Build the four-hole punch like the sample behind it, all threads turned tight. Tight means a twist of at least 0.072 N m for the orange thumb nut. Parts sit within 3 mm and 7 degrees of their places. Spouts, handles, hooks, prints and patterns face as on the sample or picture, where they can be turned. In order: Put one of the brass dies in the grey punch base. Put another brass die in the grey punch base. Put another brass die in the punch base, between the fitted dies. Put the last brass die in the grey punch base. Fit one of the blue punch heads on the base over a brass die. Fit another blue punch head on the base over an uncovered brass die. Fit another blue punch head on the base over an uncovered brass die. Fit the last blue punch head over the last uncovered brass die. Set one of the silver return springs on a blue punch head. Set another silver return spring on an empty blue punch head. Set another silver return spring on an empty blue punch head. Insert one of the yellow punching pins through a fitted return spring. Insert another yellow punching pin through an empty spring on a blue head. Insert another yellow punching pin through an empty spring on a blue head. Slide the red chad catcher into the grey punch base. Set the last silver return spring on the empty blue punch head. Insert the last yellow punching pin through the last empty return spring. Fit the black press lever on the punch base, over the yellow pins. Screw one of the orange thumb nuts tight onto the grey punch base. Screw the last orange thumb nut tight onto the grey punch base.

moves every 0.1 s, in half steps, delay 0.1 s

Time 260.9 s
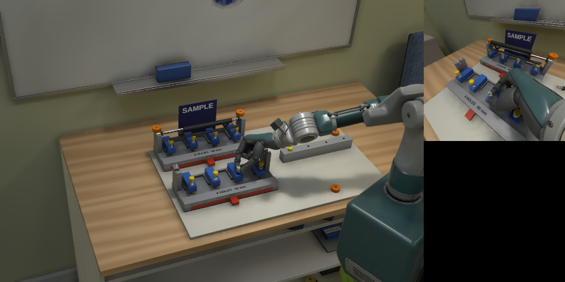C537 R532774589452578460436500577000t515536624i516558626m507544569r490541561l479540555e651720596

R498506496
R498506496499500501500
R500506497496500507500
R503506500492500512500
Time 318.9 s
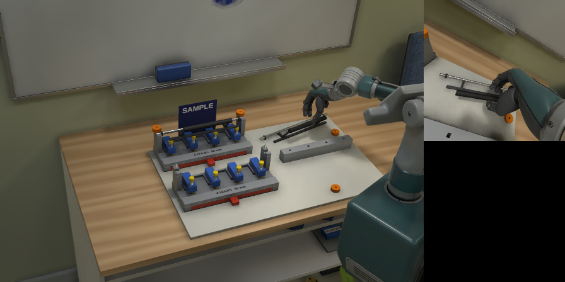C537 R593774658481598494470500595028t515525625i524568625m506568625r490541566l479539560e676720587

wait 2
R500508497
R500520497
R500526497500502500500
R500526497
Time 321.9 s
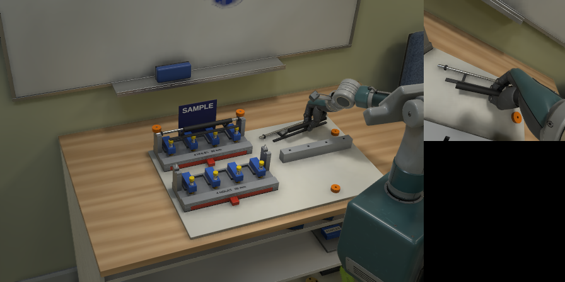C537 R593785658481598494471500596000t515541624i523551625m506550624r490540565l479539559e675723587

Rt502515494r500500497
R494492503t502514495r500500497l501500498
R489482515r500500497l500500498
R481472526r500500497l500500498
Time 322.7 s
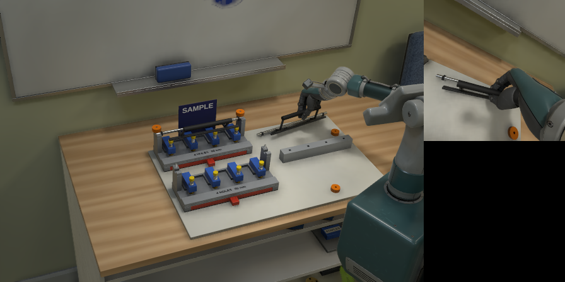C537 R587777667481598494471500596000t515542623i523551625m505549623r490541558l479540553e667722591

R473434453501504501500r500501498
R463442428l500501499
R457452414500506500500t502514494r499501499l500501499
R453462410500506500500r499502499
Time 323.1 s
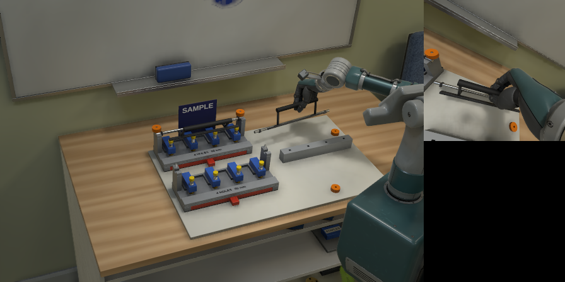C537 R581765656480598495473499596000t515543623i523552625m505549623r490542556l478541551e668719590

R450466410500506500500e493488502
R447466410500504500500e482488508
R446466411497506500500t501513495e475484509
R444466413497506500500
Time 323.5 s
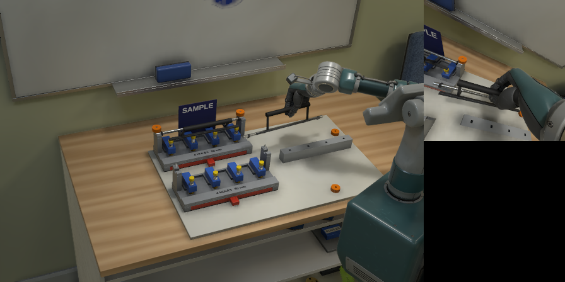C537 R570758638480598496477499597000t515543623i523552625m505549623r490543556l478542551e667717591

R440466415500506500500
R435466418500504500500
R432466420500504500500i499493498
R431464425500506500500
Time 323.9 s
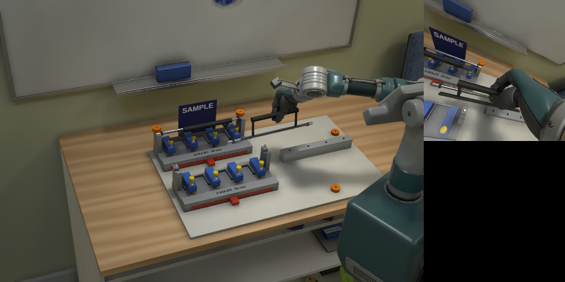C537 R558752620480598496481500598000t515543623i523552625m505549623r490543556l478542551e657714594

R429464426500506500500e417474510
R424466429500504500500t500514494m500495498e412470506
R421466432500504500500
R421468435500506500500
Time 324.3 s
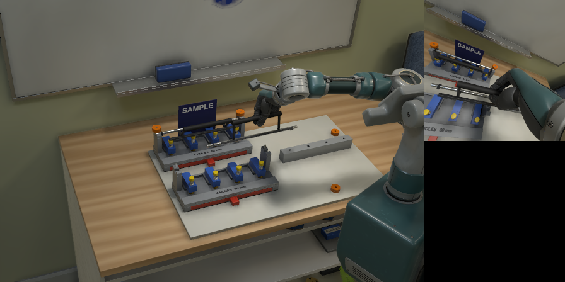C537 R544746607480598497485499599000t515543623i524552626m505549624r490543556l478542551e639709597

R421474435500506500500
R427490440500504500500
R442514451499504501500e429498486
R462528467e459506492
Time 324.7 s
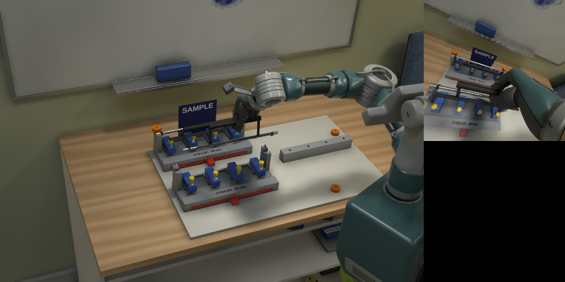C537 R526742593480598498489500599000t515543623i524552626m506549624r490543556l478542551e618705595

R484530485
R497524494500500500500
R501512499
R500502497
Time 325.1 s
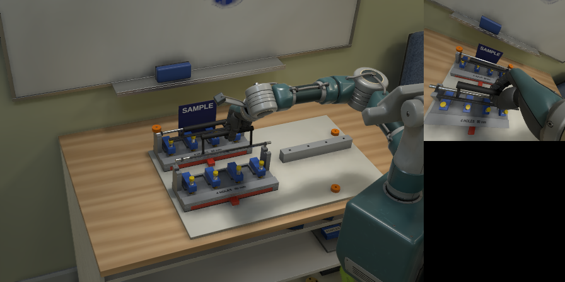C537 R522748590480598498490500600000t515543623i524552626m506549624r490543556l478542551e613707594

hold
hold
R500498497
hold
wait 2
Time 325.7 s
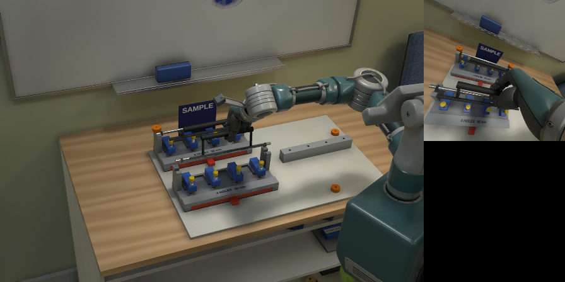C537 R522748590480598498490500600000t515543623i524552626m506549624r490543556l478542551e613708594

hold
R499508499501500499500
R500518500503498497500
R500524500
R500526500
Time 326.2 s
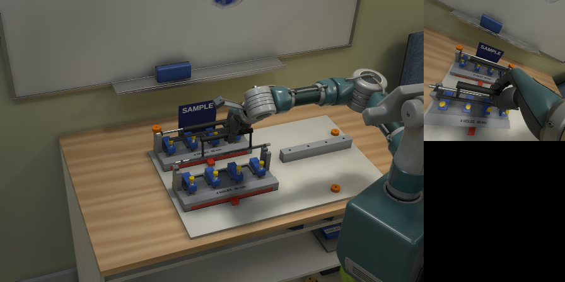C537 R522750591481598498490500599000t515543623i524552626m506549624r490543556l478542551e612709594

R500526497
R501524496
R505518483
R512514470
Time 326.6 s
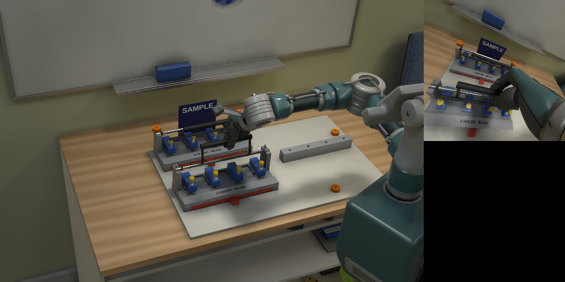C537 R522756591481598498489500599000t515543623i524552626m506549624r490543556l478542551e612712594

R514512461e500502500
R514516461t500514494i499493497e496504499
R511518464e496504499
R510520471e496512499
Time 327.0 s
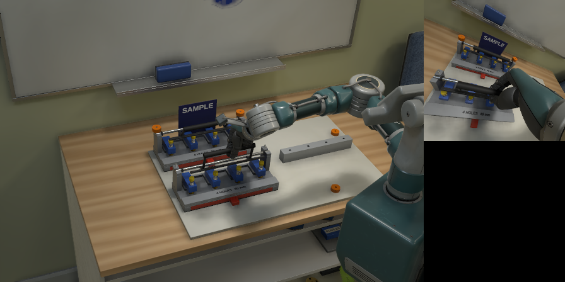C537 R525760584481598499490499599000t515543623i524551626m506549624r490543556l478542551e612713594

R508518477i498495498e496514499
R506514481e496512499
R504508487e500504500
Rt502514495
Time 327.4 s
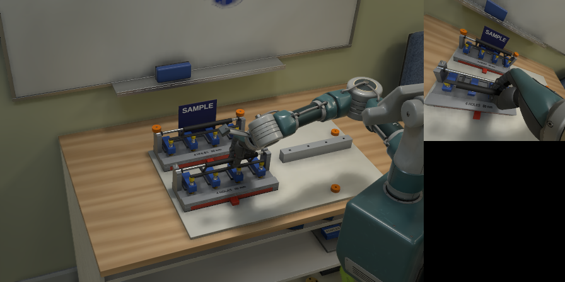C537 R526764580481598499490499599000t515543623i524552625m506549624r490543556l478542551e611715594

hold
hold
R500498497
hold
hold
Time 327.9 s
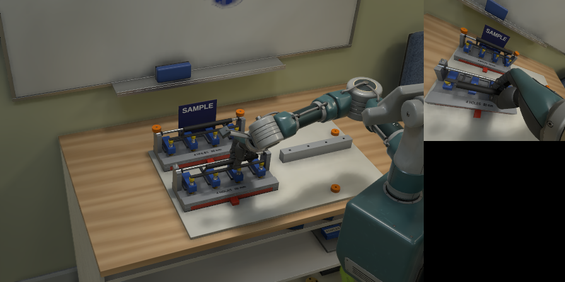C537 R527764579481598499489499599000t515543623i524552625m506549624r490543556l478542551e611715594

R500500497t501507498i499497499m500497499
Rt500501500i500499500m500499500
Rt500499500i500501500m500501500
Rt500499500i500502500m500502500
Rt500499499i500502499m500503499
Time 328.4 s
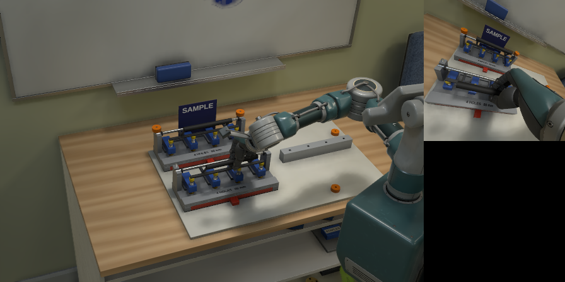C537 R527765579481598498489499599000t515541624i525554626m506550624r490543556l478542551e611715594

Rt500498500i500503500m500503500
Rt500491500i500509500m500510501r500498504l500499503
Rt500484500i499513500m500515501
Rt500483501i499514500m500517501r500498509l501498506
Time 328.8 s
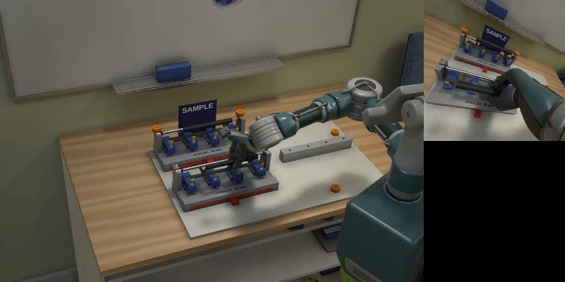C537 R527764579481598498489500599007t515536624i524560625m506557625r490542558l478541552e611715594

Rt500489500r500500505l501499503
Rl500500503
Rr500500502l500500502
Rt500499500
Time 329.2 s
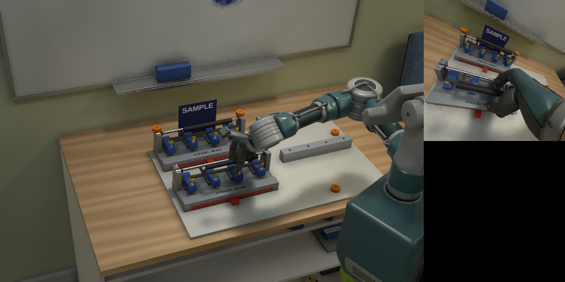C537 R527765579481598498489500599034t515523624i523571626m506571625r490541564l478540557e611715594

hold
Rr500499501l501500501
R500498497
hold
R500498497l500499501
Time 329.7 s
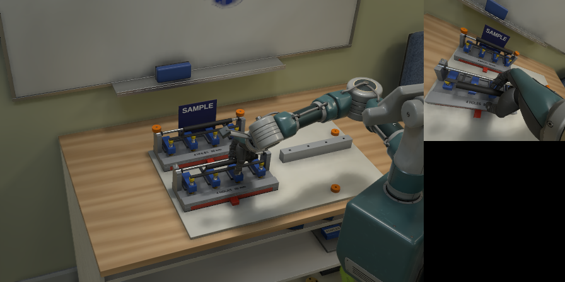C537 R527764579481598498489500599035t515522624i523571626m506571625r490540566l479540559e611715594

R500496497
hold
R500496497
R500494497
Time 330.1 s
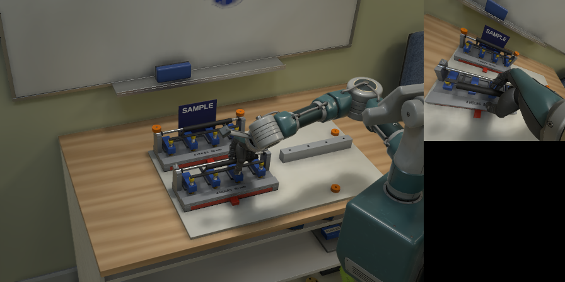C537 R527764579481598498489500599035t515522624i523571626m506571625r490540566l478539560e611715594

R500488497
R500480497
R501458499
R503426500
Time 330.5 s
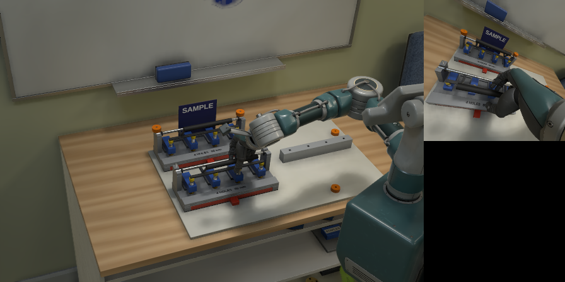C537 R527762579481598498489500599035t515522624i523571626m506571625r490540566l478539560e611714594

R512412508500498497500e518452501
R525416520500492497500
R544442538500486497500
R561476554500482497500
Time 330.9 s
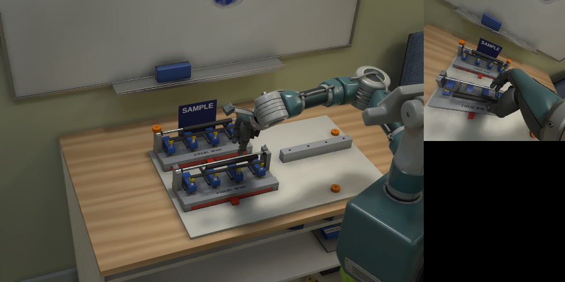C537 R529746582482598498487500599035t515522624i523571626m506571625r490540566l478539560e615706594

R572504567501480496500
R576520568501478496500
R575528567501476496500e613526499
R575532567501476496500e610522490
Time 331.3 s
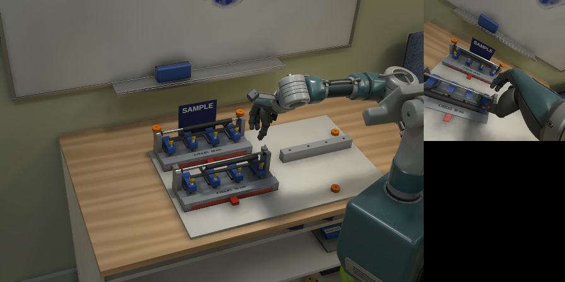C537 R544745595485599496473500596035t515522624i523571626m506571625r490540566l478539560e637708597

R575530567504478496500e603520483
R576530565504478496500
R576532565501478496500
R575530567501478496500
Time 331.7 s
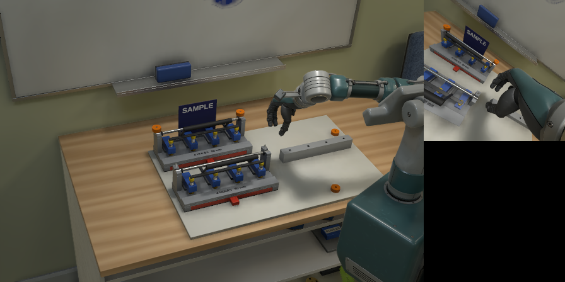C537 R560751610489599495457500590035t515522624i523571626m506571625r490540566l478539560e659713594

R575530567503478497500
R575530567504478496500
R576532568504478496500
R575530567503476497500
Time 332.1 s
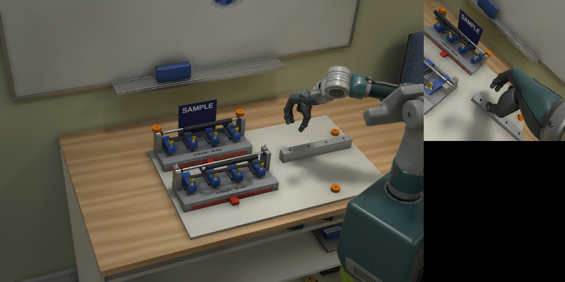C537 R576758624493600495443500582035t515522624i523571626m506571625r490540566l478539560e674717587

R576530565503476497500
R576530565504478496500
R576530565506478497500
R575530567506478497500
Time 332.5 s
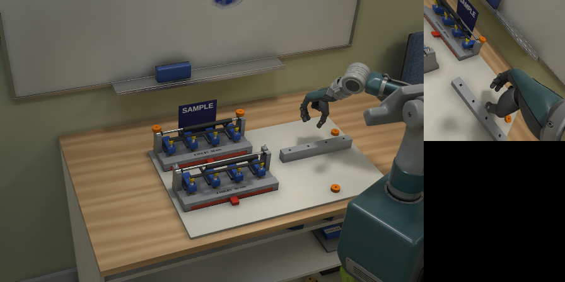C537 R590764637496600496431500572035t515522624i523571626m506571625r490540566l478539560e683719582

R573532565506478497500
R572534564504478496500e496502504
R566544556503478497500e489502509
R556556546504482498500
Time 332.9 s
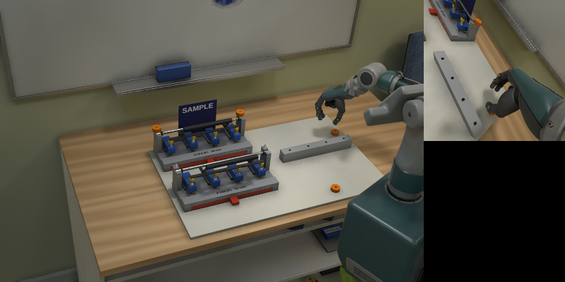C537 R608772654499600498419500559035t515522624i523571626m506571625r490540566l478539560e684719581

R541558532504488498500
R519544515
R504526501501498499500
R500512497
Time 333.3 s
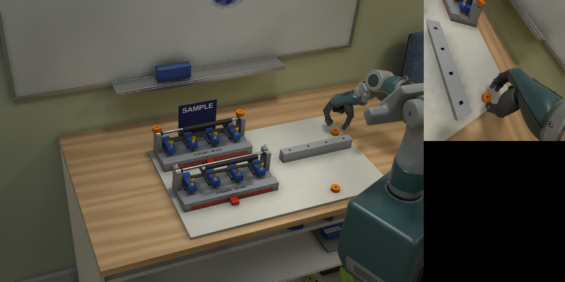C537 R617784662499600500414500551035t515522624i523571626m506571625r490540566l478539560e681721583

hold
hold
R498498496
hold
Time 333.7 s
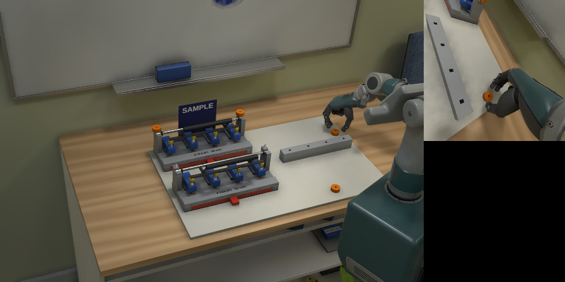C537 R617786662500600500414500551035t515522624i523571626m506571625r490540566l478539560e681722583

hold
hold
R500508497
R500516497
R498520496
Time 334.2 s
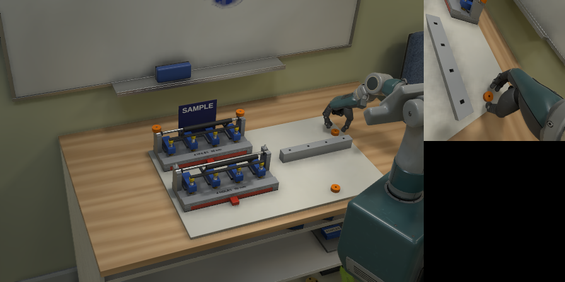C537 R617786662500600500414500551035t515522624i523571626m506571625r490540566l478539560e681722583

R498518496
R500510497
R500502497
hold
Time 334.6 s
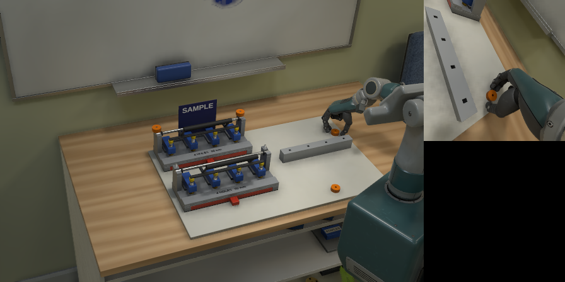C537 R617790662500600500414500551035t515522624i523571626m506571625r490540566l478539560e680723584

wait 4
Ri501501500
Rt500504500i500495500m501495500
hold
Rt500504500i500494500m500495500
Rt500503501i500494500m500495500
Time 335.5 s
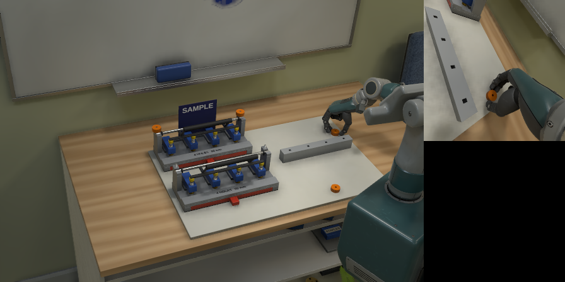C537 R617790662500600500414500551028t515525624i524568626m507567625r490540566l478539560e680723584

Rt500503501i500494500m500495500
Rt500504500i500493500m500495500
Rt500500499i500493499m500500499
Rt500505499i500497499m500498499
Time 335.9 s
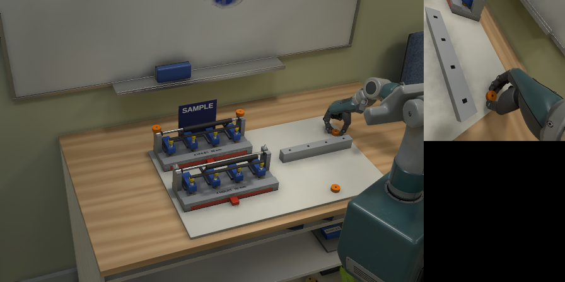C537 R617790662500600500414500551022t515526625i524563626m507563626r490540566l478539560e680723584

Rt500511497i499496498m500495498r500500498l501500498
Rt501516496i498495498m500493498r500500497
Rt501513497m499494498l501501497
Rr500500497l501501497
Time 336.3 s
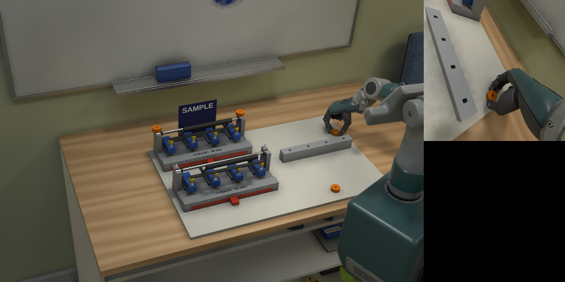C537 R617790662500600500414500551020t515528624i524562626m507563626r490540564l479539558e680723584

Rr500500497
Ri499494498r500500497l500500498
Rr500500497l500500498
R498492496t501513497m500493497l500500498
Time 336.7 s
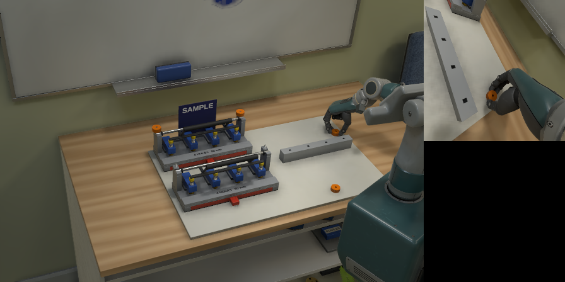C537 R617790662500600500414500551020t515528624i523562625m506563625r490540561l479540555e680723584

R495480493i499493498r500501497l500501498
R478466480l500501498
R452454461
R433452446t501514496r500501499l500501499
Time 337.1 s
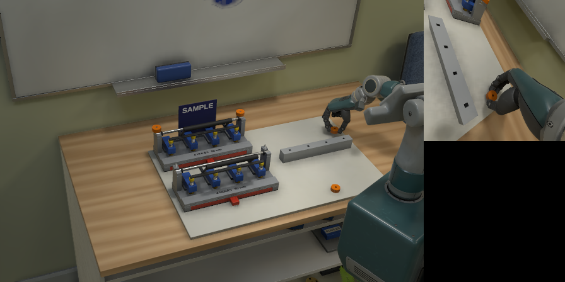C537 R614786659500600500414500551019t515528625i524562625m506563625r490541558l478541552e681722583

R424452438l500501499
R421456432t500515496m500492497r500501499
R418456432r500501499
R418456432
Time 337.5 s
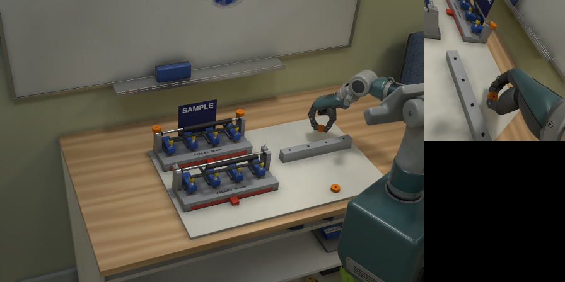C537 R598776646500600500414500551017t516529624i523560625m506564625r490542557l478542551e682720583

R418456432r499501499
R418458432
R418456432
R418458432
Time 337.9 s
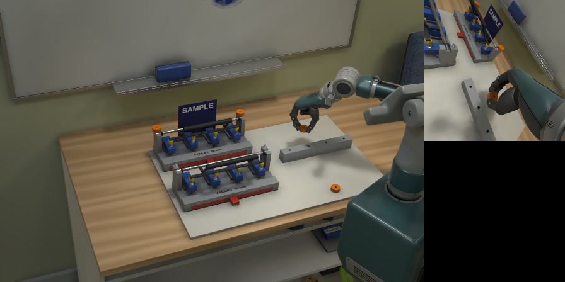C537 R580767632500600500414500551017t516529624i523560625m506564626r489542556l478542551e677720586

R420456434
R420458434
R420458431
R424464435
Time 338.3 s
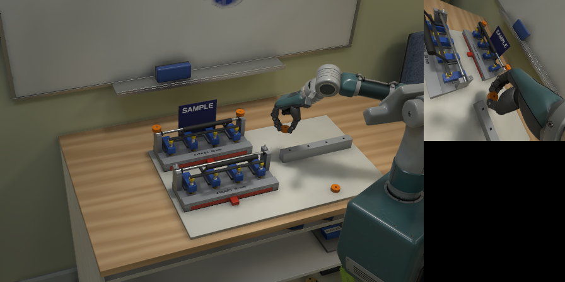C537 R563758619500600500414500551017t516529624i523560625m506564626r489543556l478542551e667719591

R434476444
R453492459
R477506478
R494512492
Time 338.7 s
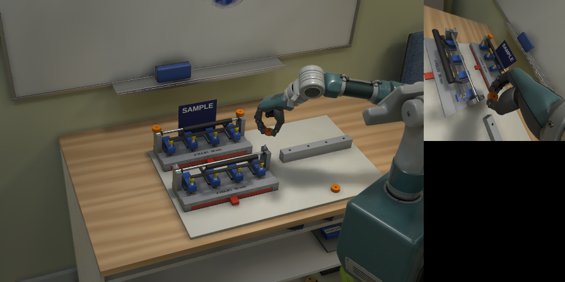C537 R551755609500600500414500551017t516529624i523560625m506564626r489543556l478542551e655718595

R500508497
R500504497
Rt499514496i500496499m500490496r500501500
hold
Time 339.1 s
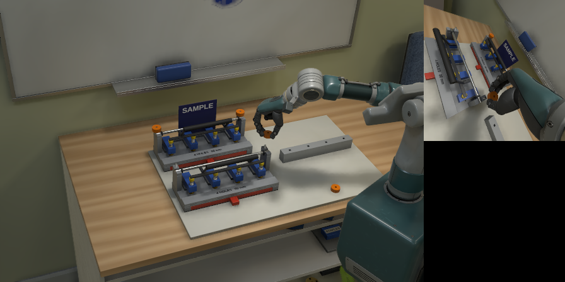C537 R551756608500600500414500551017t516529624i523560625m506564626r489543556l478542551e654718595

hold
hold
hold
hold
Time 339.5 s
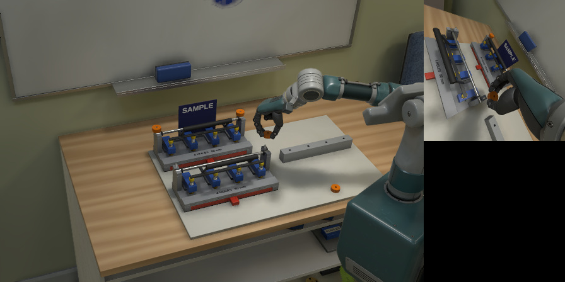C537 R551757608500600500414500551017t515529624i524559625m506564626r490543556l478542551e654718595

hold
R500508497
R500518497
R499526499
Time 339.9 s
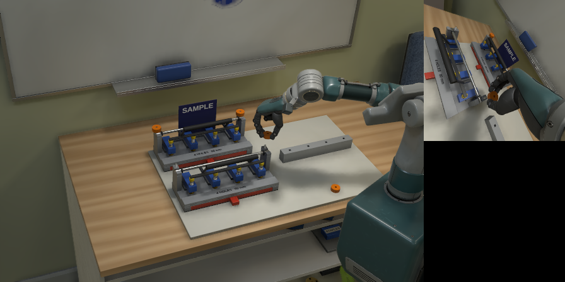C537 R551758608500600500414500551017t515529624i524559625m506564626r490543556l478542551e654719595

R499528499
R500528497
R500524497
R500518497
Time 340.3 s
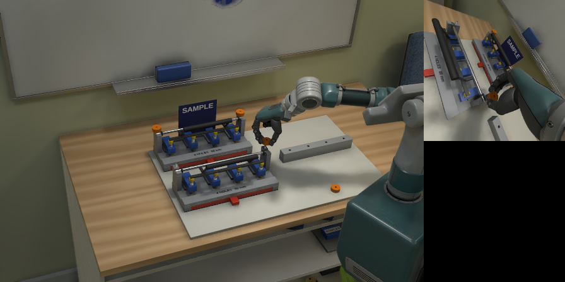C537 R551764608500600500414500551017t515529624i524559625m506564626r490543556l478542551e654721595

R500516497
hold
hold
R501514496
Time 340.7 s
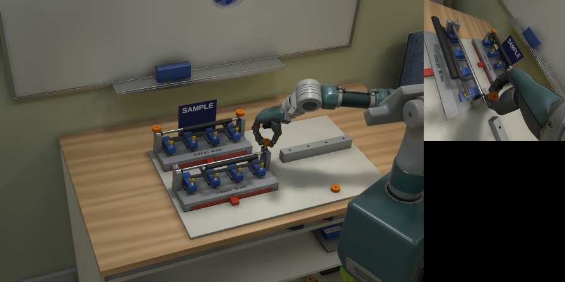C537 R550765609499600500414499551017t515529624i524558625m506563625r490543556l478542551e654722595

hold
hold
R501508496500500500500
R500502497
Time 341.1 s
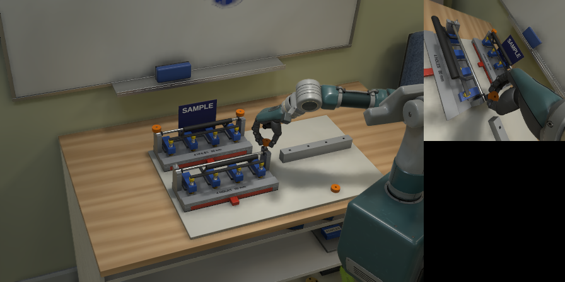C537 R550765609499600500414499551017t514529624i524558625m506563625r490543556l478542551e654722595

R500498497
R500494497
R498494496
R497492492
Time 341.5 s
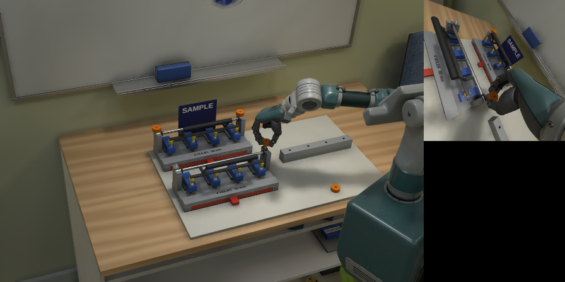C537 R550764609500600500414500551017t514529624i524559625m506564625r490543556l478542551e655722595

R497494492
R498496493
R498498496t501515496i499498499
hold
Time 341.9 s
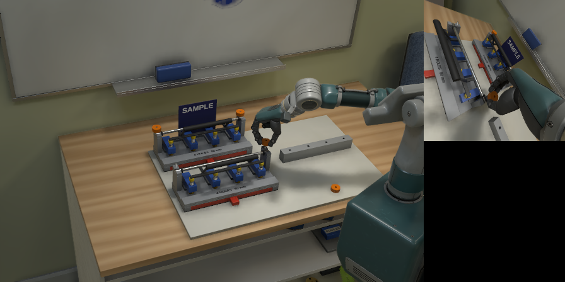C537 R550763608499600500414499551017t514529624i524559625m506564625r490543556l478542551e654721595

hold
hold
hold
R498500496508500497500
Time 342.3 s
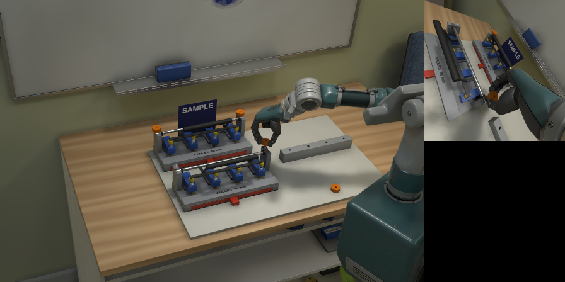C537 R550763608499600500414499551017t515529624i524560625m506564625r490543556l478542551e654721595

R498502493515500492500
R498502493515500492500
R497500494512500492500
R498500496
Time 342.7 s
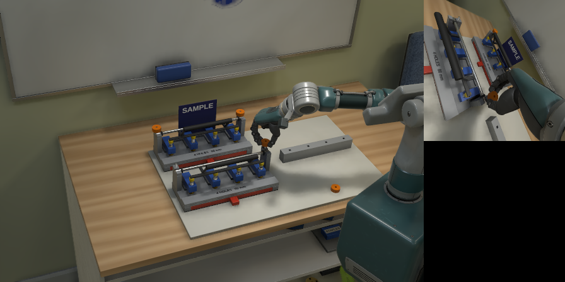C537 R550764608504600509414499551017t515529624i524560625m506564625r490543556l478542551e652721595

R500504497
R501506499
R500506497
R500504497
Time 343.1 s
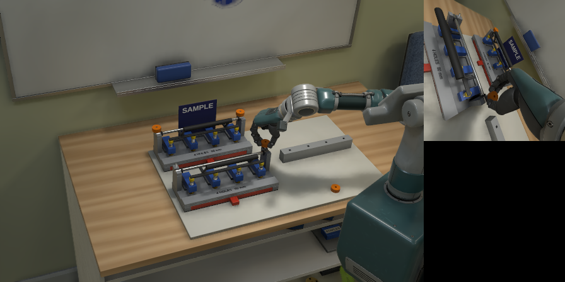C537 R550765608505599511414499551017t515529624i524560625m506564625r490543556l478542551e651721596

hold
hold
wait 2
R500504497
R500508497
